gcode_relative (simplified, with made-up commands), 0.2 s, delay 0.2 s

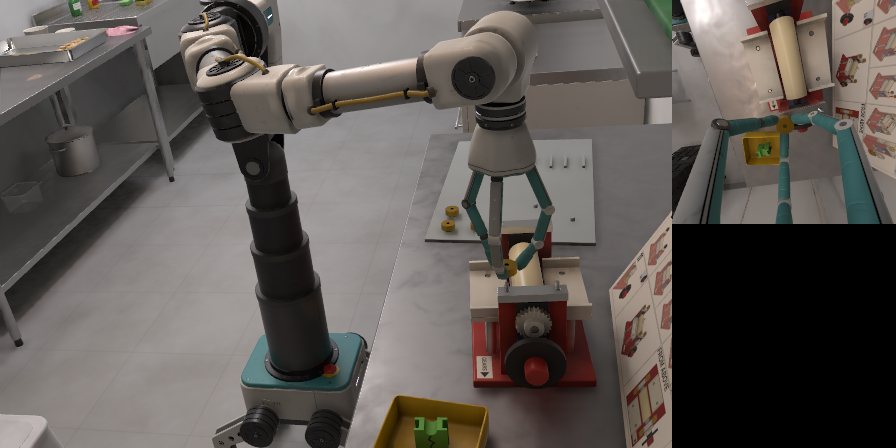R 555 -600 196, 0 1 -100, 77 -63 -1, 21, tips 0 -16 199, 16 9 199, -15 9 199. Base. Camera 590 -1459 727, -26 85 -46, 97 22 -13

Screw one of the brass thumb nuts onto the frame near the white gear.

G91 G1 X0.0 Y0.0 Z0.0 A0.0 B0.0 C0.0 S6.1
